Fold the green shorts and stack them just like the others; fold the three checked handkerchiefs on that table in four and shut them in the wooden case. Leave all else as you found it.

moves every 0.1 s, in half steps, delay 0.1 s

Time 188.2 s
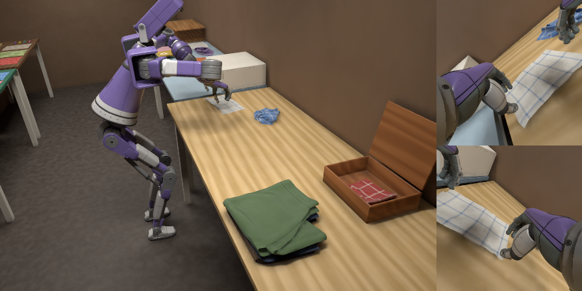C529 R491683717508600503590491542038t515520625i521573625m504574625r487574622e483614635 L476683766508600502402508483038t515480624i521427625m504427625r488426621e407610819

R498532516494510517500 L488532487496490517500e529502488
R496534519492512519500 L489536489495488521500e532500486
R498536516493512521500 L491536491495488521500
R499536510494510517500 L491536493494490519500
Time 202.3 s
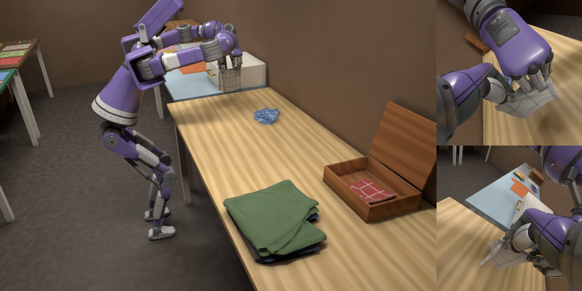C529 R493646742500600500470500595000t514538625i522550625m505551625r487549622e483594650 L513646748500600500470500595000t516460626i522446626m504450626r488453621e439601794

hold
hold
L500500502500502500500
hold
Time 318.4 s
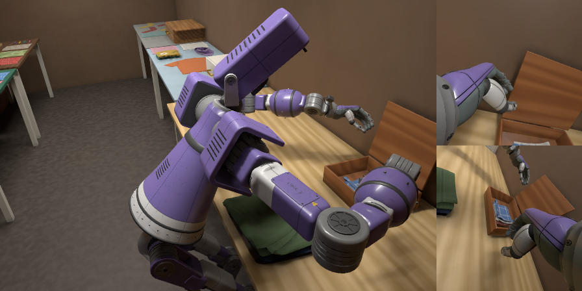C529 R609663448513599504530492595028t515525624i521568625m504569625r488569622e547618370 L634652551560552439424513436027t515475624i521432625m504433625r488431622e517639592

L537498521474474501500e523526473
L535498518480478501500e523518475
L524500511486484500500
L511500505492492501500
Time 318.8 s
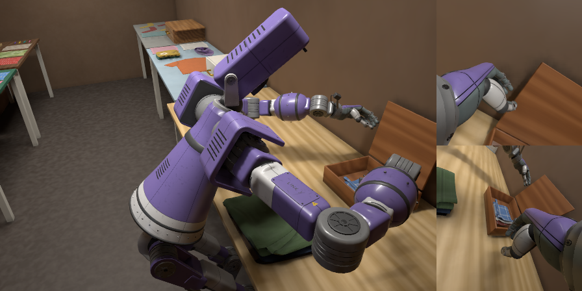C529 R609663448513599504530492595028t515525624i521568625m504569625r488569622e547618370 L641652555569543442435501424027t515475624i521432625m504433625r488431622e522644587

hold
hold
hold
L505502495
L509502489
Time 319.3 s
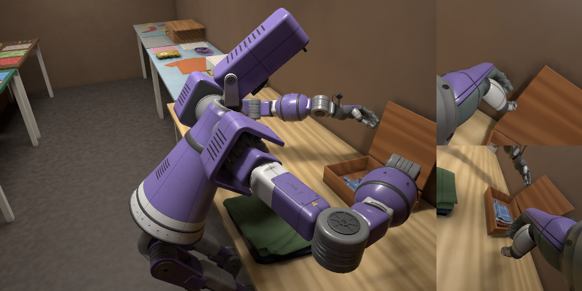C529 R609663448513599504530492595028t515525624i521568625m504569625r488569622e547618370 L642651555569543442436500423027t515475624i521432625m504433625r488431622e523644587

L512502480
L513500474
L512500470
L510500470
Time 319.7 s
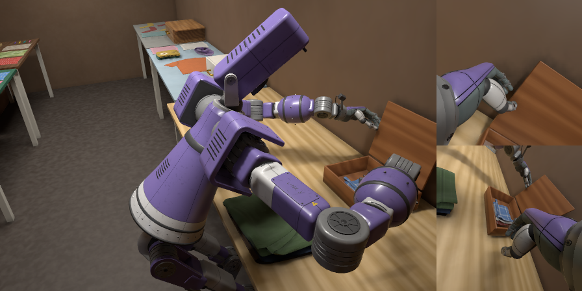C529 R609663448513599504530492595028t515525624i521568625m504569625r488569622e547618370 L644652550569543442436500423027t515475624i521432625m504433625r488431622e526645583

L507502477
L504500483
hold
hold
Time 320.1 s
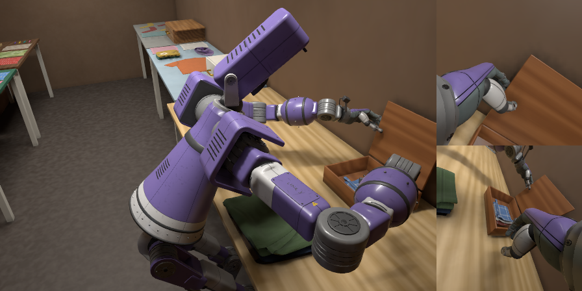C529 R609663448513599504530492595028t515525624i521568625m504569625r488569622e547618370 L646652545569543442436500423027t515475624i521432625m504433625r488431622e528646581

L500500500
hold
L500500498
L496498497502500498500
L490496497
L481494496504502499500
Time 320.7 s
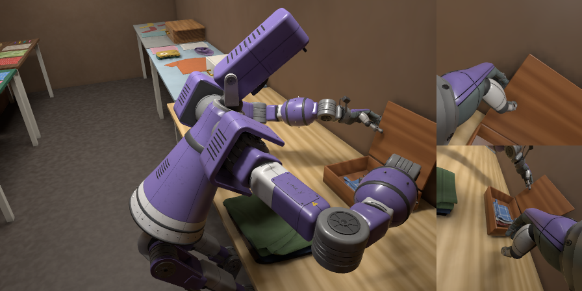C529 R609663448513599504530492595028t515525624i521568625m504569625r488569622e547618370 L645652545570542442436501423027t515475624i521432625m504433625r488431622e527647581

L477490495506504499500r500501500
L475490493508504497500e484494516
L477492493508504497500e486494516
L477492493510504497500r500502499
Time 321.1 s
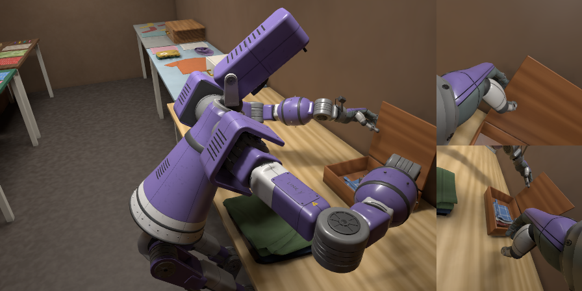C529 R609663448513599504530492595028t515525624i521568625m504569625r488569622e547618370 L640650544569544443434505425027t515475624i521432625m504433625r488431622e524646584

L475492491512506496500
L475492493512506496500
L477494493512506496500
L477496495512506496500
